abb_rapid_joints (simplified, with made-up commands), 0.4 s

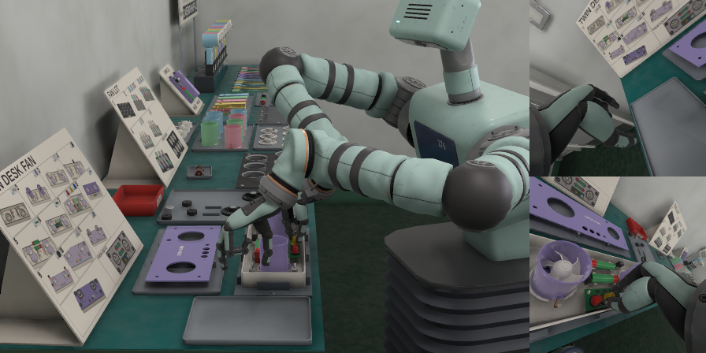R joints 122 30 -100 117 -130 120 -53, 414 -50 59, 0 0 -100, 50 -87 0, 2, tips 14 28 105, 13 48 106, 6 36 56. L joints 89 76 -64 115 90 -87 90, 569 220 132, 0 0 -100, -100 0 0, 36, tips 13 -6 104, 13 -73 105, 5 -36 62. Torso joints 152. Base. Camera 781 1331 618, -21 -93 -29, -98 22 -1
T_ROB_R: MoveAbsJ [122.4,30.2,-100.1,116.8,-130.1,120.1,-52.7], v10, fine, tool0;
T_ROB_R: g_MoveTo 1.9;
T_ROB_R: Set_thumb [13.7,27.9,104.7];
T_ROB_R: Set_index [13.3,48.3,105.6];
T_ROB_R: Set_middle [5.8,36.5,56.0];
T_ROB_L: MoveAbsJ [88.9,75.9,-63.7,115.2,89.7,-87.1,90.0], v10, fine, tool0;
T_ROB_L: g_MoveTo 36.1;
T_ROB_L: Set_thumb [12.9,-6.0,104.2];
T_ROB_L: Set_index [13.1,-72.9,104.9];
T_ROB_L: Set_middle [5.2,-36.4,62.4];
Set_torso [151.5];
Set_base [0.0,0.0,0.0];

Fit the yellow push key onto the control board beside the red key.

T_ROB_R: MoveAbsJ [122.2,30.2,-100.1,117.0,-130.2,120.0,-52.3], v10, fine, tool0;
T_ROB_R: g_MoveTo 0.0;
T_ROB_R: Set_thumb [14.6,34.1,103.2];
T_ROB_R: Set_index [14.2,41.9,103.6];
T_ROB_R: Set_middle [5.8,36.4,55.8];
T_ROB_L: g_MoveTo 36.2;
T_ROB_L: Set_thumb [13.0,-5.8,104.2];
T_ROB_L: Set_index [13.2,-73.1,104.9];
T_ROB_L: Set_middle [5.1,-36.6,61.6];
Set_base [0.1,0.0,0.0];
